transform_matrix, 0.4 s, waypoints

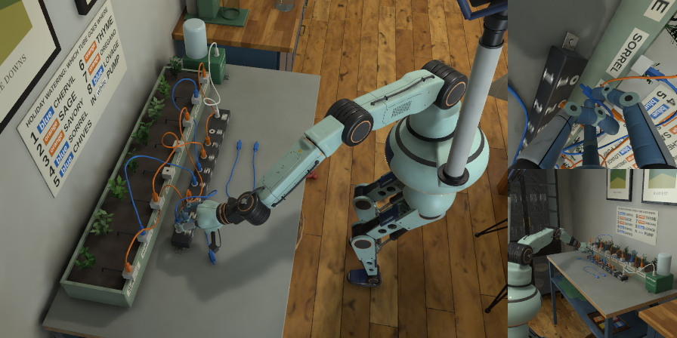R 680 490 897, 86 0 -51, 51 -1 86, 17, tips 0 27 105, 10 1 144, -11 1 144. Base. Camera 337 1204 2072, 11 -63 -77, -98 -18 1
matrix: 0.007 0.511 0.860 0.680 1.000 -0.009 -0.003 0.490 0.006 0.860 -0.511 0.897; gripper: 0.017; thumb: 0.000 0.027 0.105; index: 0.010 0.001 0.144; middle: -0.011 0.001 0.144
base: 0.000 0.000 0.000

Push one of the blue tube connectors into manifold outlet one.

matrix: 0.007 0.508 0.862 0.679 1.000 0.005 -0.012 0.491 -0.011 0.862 -0.507 0.895; gripper: 0.002; thumb: 0.000 0.027 0.104; index: -0.003 0.000 0.136; middle: 0.003 0.000 0.136
